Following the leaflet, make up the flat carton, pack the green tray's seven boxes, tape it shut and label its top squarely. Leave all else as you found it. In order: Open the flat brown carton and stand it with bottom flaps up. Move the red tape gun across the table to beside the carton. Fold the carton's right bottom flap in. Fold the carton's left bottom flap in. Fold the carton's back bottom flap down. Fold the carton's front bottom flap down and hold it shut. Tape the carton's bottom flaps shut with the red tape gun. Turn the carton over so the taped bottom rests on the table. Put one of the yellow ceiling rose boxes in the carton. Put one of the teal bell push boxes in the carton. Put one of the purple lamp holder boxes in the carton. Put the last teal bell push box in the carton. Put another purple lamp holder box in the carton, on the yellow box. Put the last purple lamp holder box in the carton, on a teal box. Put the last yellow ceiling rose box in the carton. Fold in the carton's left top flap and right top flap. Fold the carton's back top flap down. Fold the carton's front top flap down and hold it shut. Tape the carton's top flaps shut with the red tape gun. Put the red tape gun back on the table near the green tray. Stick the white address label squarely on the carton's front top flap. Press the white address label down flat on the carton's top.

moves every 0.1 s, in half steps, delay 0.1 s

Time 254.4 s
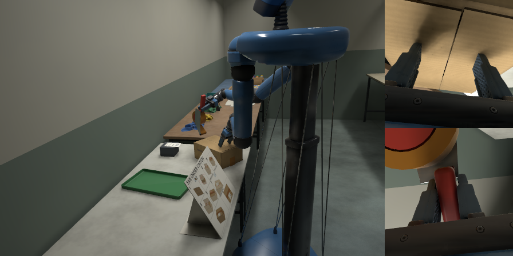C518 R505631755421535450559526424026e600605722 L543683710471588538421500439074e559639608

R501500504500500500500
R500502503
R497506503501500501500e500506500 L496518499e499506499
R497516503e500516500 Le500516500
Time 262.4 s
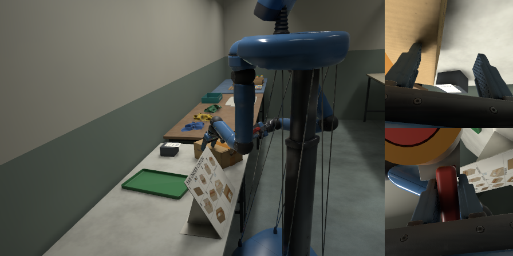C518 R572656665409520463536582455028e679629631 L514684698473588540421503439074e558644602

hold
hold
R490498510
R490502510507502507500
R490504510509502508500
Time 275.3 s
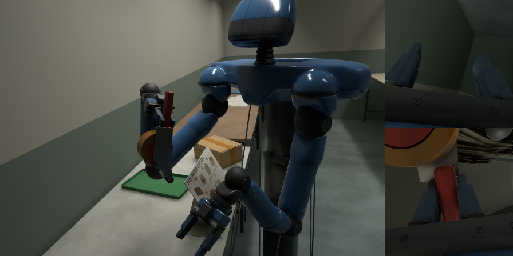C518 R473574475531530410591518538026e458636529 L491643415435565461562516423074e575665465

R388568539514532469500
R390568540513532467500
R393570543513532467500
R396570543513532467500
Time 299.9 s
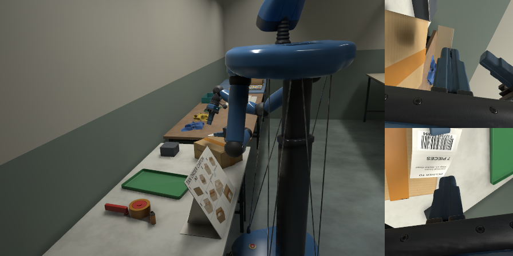C518 R518649717467591474454460420000e604623697 L527663706421517559489401513000e546645597

L500498497
hold
hold
L500500500
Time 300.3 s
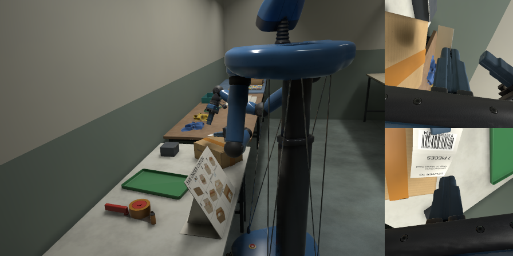C518 R518649717467591474454460420000e604623697 L527663705421517559489401513000e545645596

hold
R497512503 L499512501497500497500
R493534507 L497532503490500493500
R490548513 L497544503487500490500
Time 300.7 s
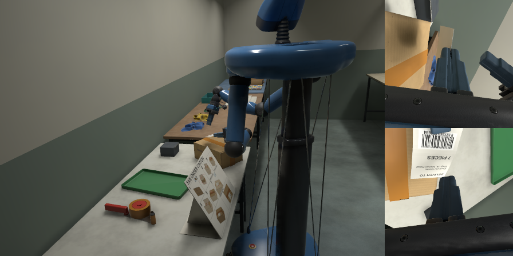C518 R517652717467591474454460421000e604624697 L527666705421521558487402517000e547646597

R489552514 L500544503487500490500
R489552514500500500500 L503536500489500492500
R490552513 L504530496490500490500
R493552510 L503528494490500490500
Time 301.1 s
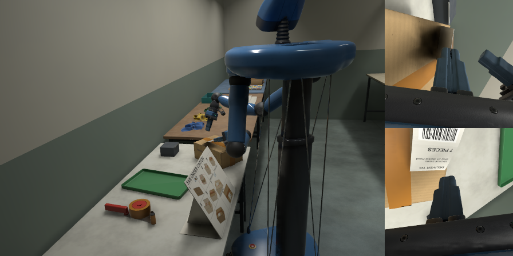C518 R515664721467591473454460421000e603623698 L527674706423531556480405525000e548646597

R494552506 L503524494487500490500
R497554503 L504522496484500487500
R501554501 L503522497482500485500
R501548501 L501516499483500486500
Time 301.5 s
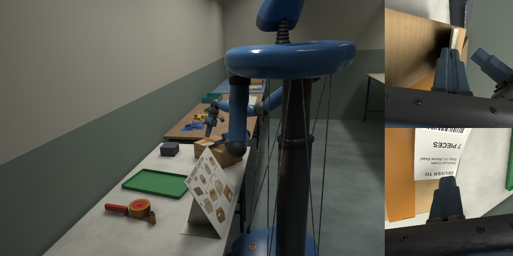C518 R514676721467591474454460421000e603623698 L527680705426544551471411536000e550647598

R500538500 L501508499
R500532500
R501530499
R501522499 L501498499500500500512
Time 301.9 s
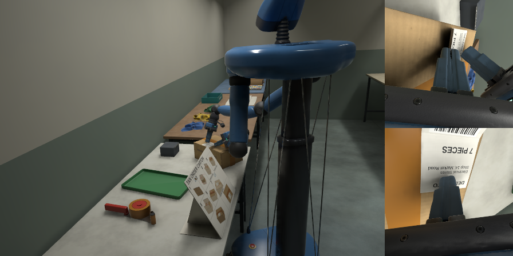C518 R514683722467591473454460421000e603622698 L527681705428548550469413539000e551647598

hold
L500494500
hold
L501494499
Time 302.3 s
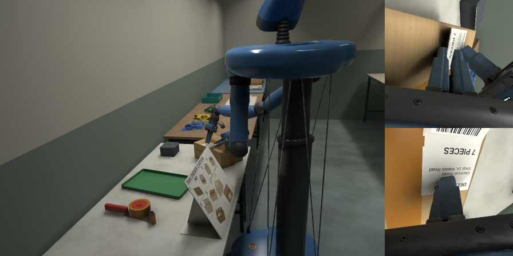C518 R514684722467591473454460421000e603622698 L527681705428548549469413539012e552647598

hold
L506494497
L516488490
R503502497 L523484486
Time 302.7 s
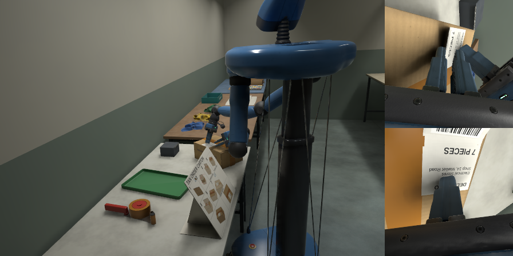C518 R514684722467591474454460420000e603622698 L529679703428548550469413539012e549646598

R504488496 L525482483
R514480483 L507478476500500500538
R528482463 L476474468
R532498459 L455470458
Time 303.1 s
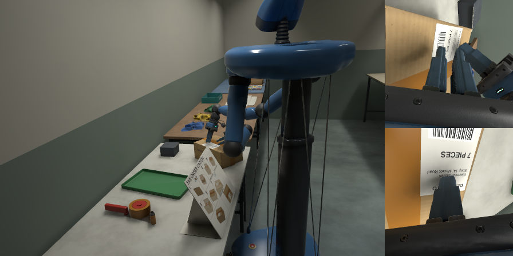C518 R517681718467591474454460421000e607628695 L530674698428549550469413539012e545644594

R524514470 L449468455
R511520486 L447470456
R504518496 L447472459
R501504499 L457478469
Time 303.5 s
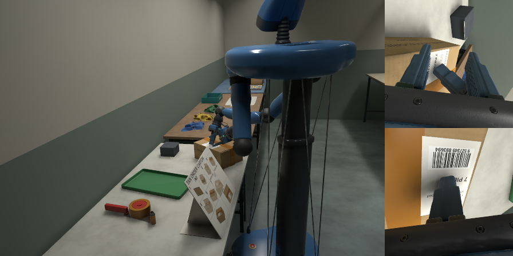C518 R520684714467591474454460420000e611632692 L518668688428549550468413539050e561636580

R504490496 L479488485
R513480484
R525484469
R529498462
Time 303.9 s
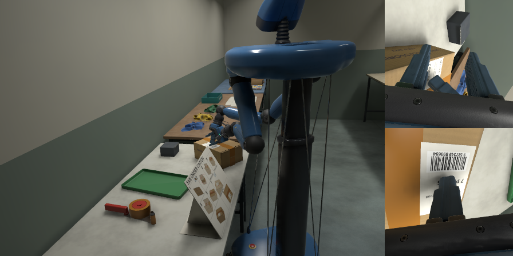C518 R523681710467591474454460421000e614636690 L516666687428548550469413539050e568634578

R524512470
R513520484
R504520496
R501498501500500500540
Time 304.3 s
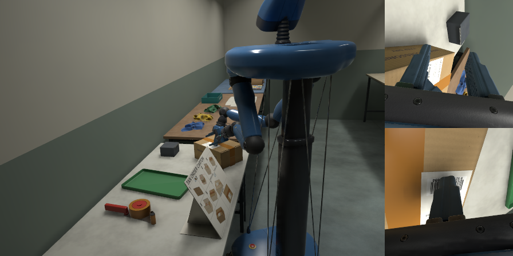C518 R527684706467591474454460420000e618639687 L516666686428548550469413539050e568634578

R504464504499500499540
R514438514500500500540
R534436528500500500540
R550448538500500500540
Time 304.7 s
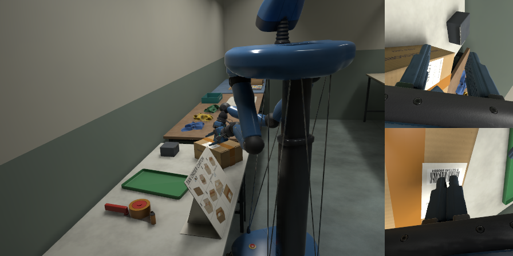C518 R531673709467591474454460421019e619639688 L515666686428548550469413539050e568634578

R555452544500500500531
R557456545
R555456546
R555456546501500504500
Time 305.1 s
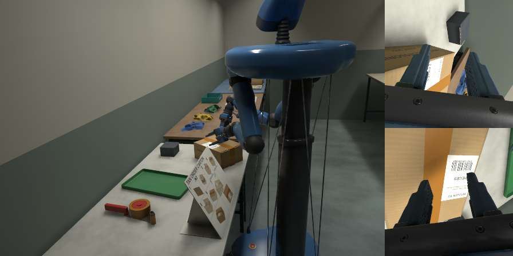C518 R543663719467591474454460421050e623641692 L516666687428548550469413539050e568634578

R557454545504504513500
R547464535507508516500
R523482517
hold
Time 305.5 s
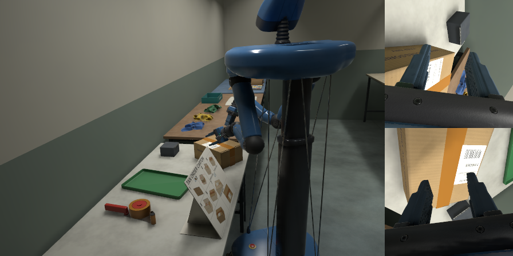C518 R552656726458588479455459421050e630643693 L516666687428548550469413539050e568634578

hold
hold
R500500500
hold
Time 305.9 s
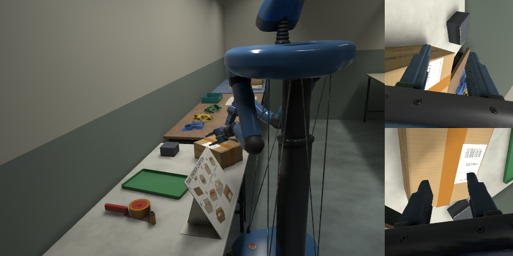C518 R552656726458588479454459421050e630643694 L515666686428548550469413539050e568634578

R504500499 L503498500
hold
hold
hold
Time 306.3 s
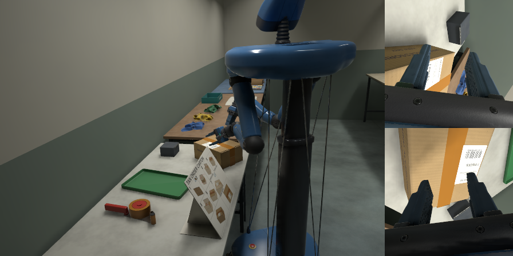C518 R552656726458588479454459421050e630643693 L516666686428548550469413539050e567634578

L489474517506500506500
R501500501 L476448533513500510500
L471438538514500511500
L473442535513500510500
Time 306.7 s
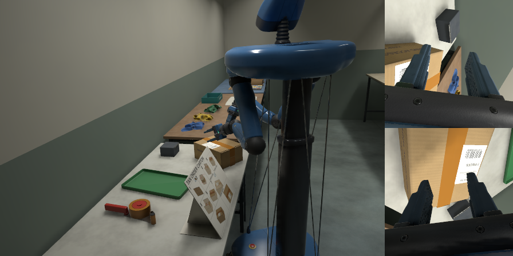C518 R553656726458588479454459421050e630643693 L512657692425540553474409533050e572638583

L483464520507500507500
L494488506503500503500
hold
hold
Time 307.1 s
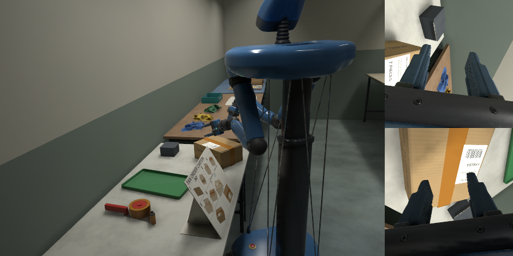C518 R552656726458588479454459421050e630643693 L509653695424536554476407529050e573640586

hold
L500500500
hold
hold
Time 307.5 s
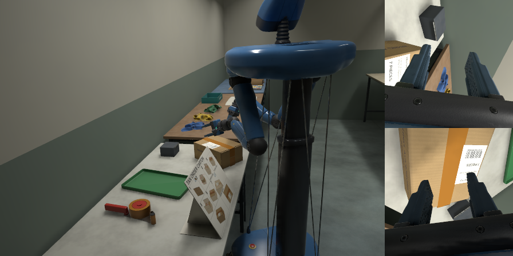C518 R553656726458588479454459421050e630643693 L509653695424536554477407529050e573640586

hold
hold
hold
hold
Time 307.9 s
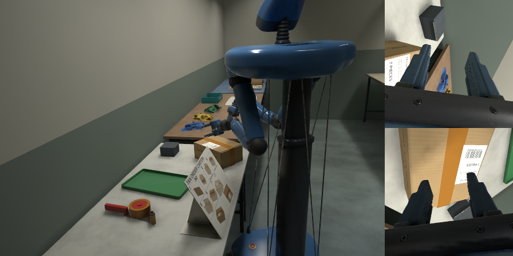C518 R553656726458588479454459421050e630643693 L509653695424536554477407529050e573640586

hold
hold
hold
hold
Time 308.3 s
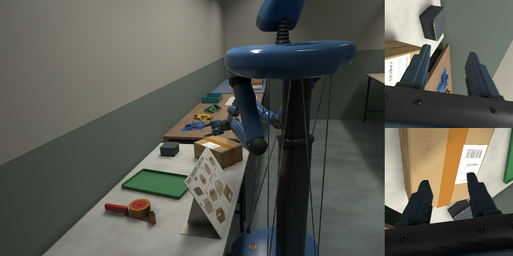C518 R553656726458588479454459421050e630643693 L509653695424536554477407529050e573640586

done
